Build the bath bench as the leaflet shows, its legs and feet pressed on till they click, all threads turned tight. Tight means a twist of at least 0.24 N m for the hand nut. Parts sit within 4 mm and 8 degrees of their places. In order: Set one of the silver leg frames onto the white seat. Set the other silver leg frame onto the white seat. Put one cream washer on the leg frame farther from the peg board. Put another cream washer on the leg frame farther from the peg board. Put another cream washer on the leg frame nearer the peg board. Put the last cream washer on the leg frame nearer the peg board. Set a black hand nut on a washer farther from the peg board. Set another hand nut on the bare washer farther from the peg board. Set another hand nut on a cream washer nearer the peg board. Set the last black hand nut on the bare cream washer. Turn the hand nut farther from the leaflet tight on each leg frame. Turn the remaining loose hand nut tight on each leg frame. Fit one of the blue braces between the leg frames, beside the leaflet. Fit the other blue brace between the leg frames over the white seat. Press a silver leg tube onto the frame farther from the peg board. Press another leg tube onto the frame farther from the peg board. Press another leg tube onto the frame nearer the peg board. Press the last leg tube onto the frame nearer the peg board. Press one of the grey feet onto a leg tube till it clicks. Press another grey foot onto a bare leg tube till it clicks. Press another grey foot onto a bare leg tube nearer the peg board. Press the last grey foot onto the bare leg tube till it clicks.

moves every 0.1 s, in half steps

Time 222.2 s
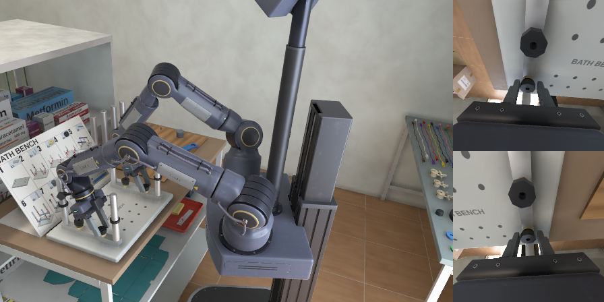C528 R435708553538592491522500598037e456592538 L412708487539592491523500597036e449612464

R501498501501380499500 L503500500501380501500
R501498501501378499500 L501500501501378501500
R503498503501380501500 L500498503500378500500
R500498503500390500500e526480458 L499498501500388500500
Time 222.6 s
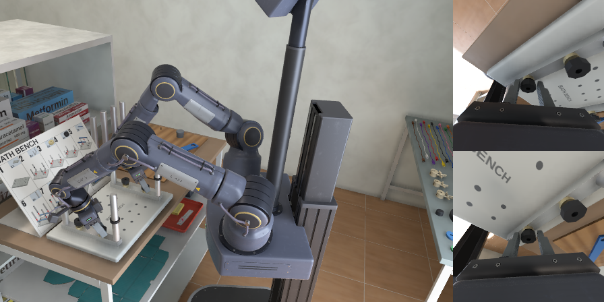C528 R435708553532592524440500580037e459589529 L411708487532592524441500580036e450604453

R499498501500428500500 L501498501500426500500
R500498500500472500500
hold
hold
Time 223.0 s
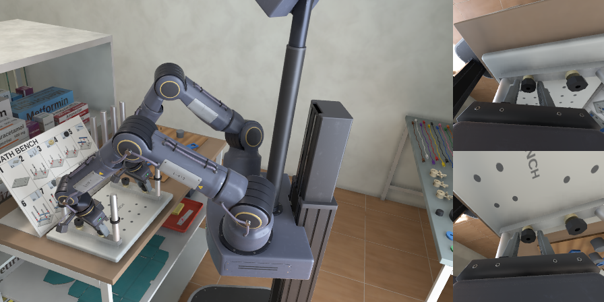C528 R435708554522592533417500556037e462587525 L411708488523592533418500557036e451600450

R503500500500506500489 L503498500500504500490
R503500500500516500500 L503498500500514500500
R503500500501552501500 L503498500500552500500
R503498500501594501500 L501500499500594500500
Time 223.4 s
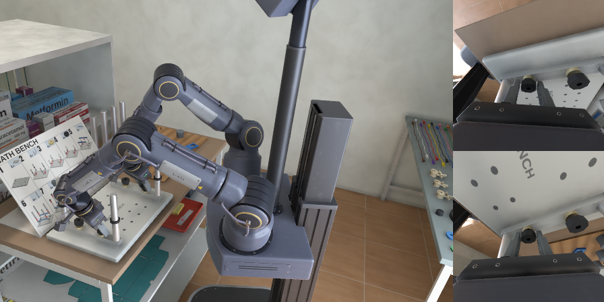C528 R435708553527592529427500568030e461589526 L411708488527592529427500569034e451602451

R504498499500618500500 L503500497500618500500
R501498499500620500500 L503500497500620500500
R501498499500620500495e484514544 L503500497500620500500
R501498499500624500500 L501500499500624500495
